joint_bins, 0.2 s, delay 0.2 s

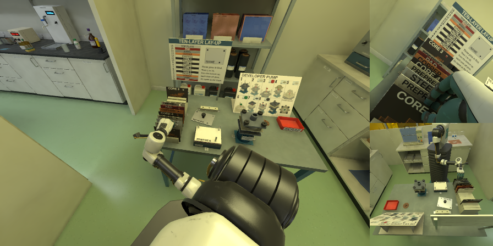R joints 2 6 99 -53 -71 67, 447 -405 125, 22 -42 -88, 42 -77 48, 7, tips 16 36 125, 21 58 125, 4 58 126, -12 58 121, -27 60 109. Torso joints 442. Base. Head -52 46. Camera 41 -67 706, 43 -55 -72, -78 -62 0

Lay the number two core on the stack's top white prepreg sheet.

128 128 128 128 128 128 1 129 129 128 128 128 128 128 127 128 128 127 128 128 127 128 128 128 128 128 128 128
